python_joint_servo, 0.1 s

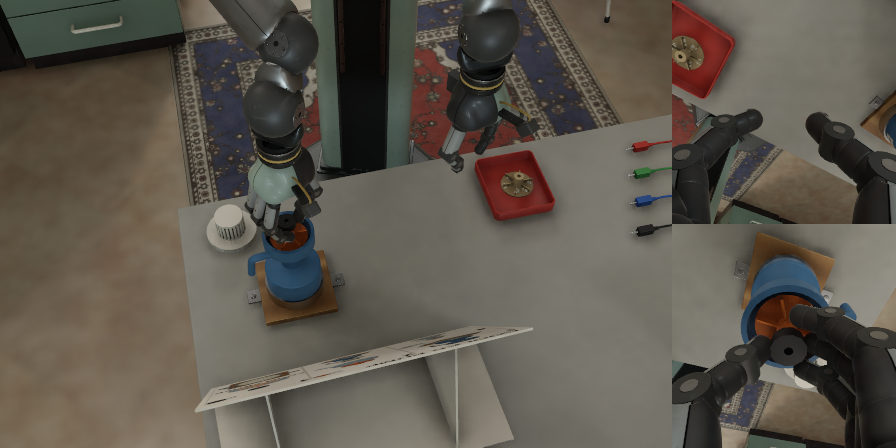R joints 122 2 -128 75 -62 39 -149, 612 -36 195, 1 0 -100, 66 -75 1, 21, tips 0 -17 145, 23 13 146, 0 22 148, -23 13 146. L joints 132 40 -122 114 -75 27 -63, 490 223 232, 1 0 -100, 76 -66 1, 31, tips 0 25 145, 23 -102 129, 0 -23 146, -23 -100 132. Torso joints 647. Base. Camera 1291 155 1135, -58 -10 -81, -13 99 -3
right.servo_j([2.122, 0.030, -2.241, 1.308, -1.077, 0.678, -2.604])
right.gripper.move(0.021)
right.move_thumb(0.000, -0.017, 0.145)
right.move_index(0.023, 0.013, 0.146)
right.move_middle(0.000, 0.022, 0.148)
right.move_ring(-0.023, 0.013, 0.146)
left.servo_j([2.312, 0.701, -2.131, 1.981, -1.303, 0.472, -1.097])
left.gripper.move(0.031)
left.move_thumb(0.000, 0.025, 0.145)
left.move_index(0.023, -0.102, 0.129)
left.move_middle(0.000, -0.023, 0.146)
left.move_ring(-0.023, -0.100, 0.132)
torso.move(0.647)
base.move(0.000, 0.000, 0.000)

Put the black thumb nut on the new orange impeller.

right.servo_j([2.096, 0.038, -2.205, 1.289, -1.124, 0.653, -2.435])
right.gripper.move(0.006)
right.move_thumb(0.000, -0.013, 0.144)
right.move_index(0.023, 0.014, 0.146)
right.move_middle(0.000, 0.014, 0.145)
left.servo_j([2.311, 0.701, -2.132, 1.980, -1.303, 0.472, -1.098])
left.move_thumb(0.000, 0.026, 0.145)
left.move_index(0.023, -0.103, 0.129)
left.move_ring(-0.023, -0.104, 0.128)
